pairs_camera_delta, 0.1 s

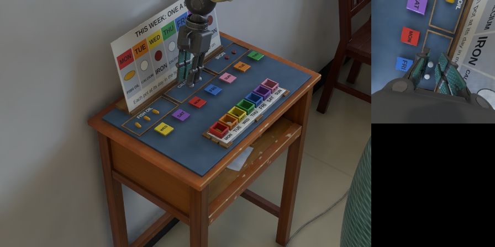R 7 -136 1777, -14 86 49, -78 -41 48, 23. Camera 1929, -1 -75 -66

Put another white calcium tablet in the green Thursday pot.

position x=+0 y=+3 z=+2 rotation rx=+0.1 ry=+0.0 rz=+0.0
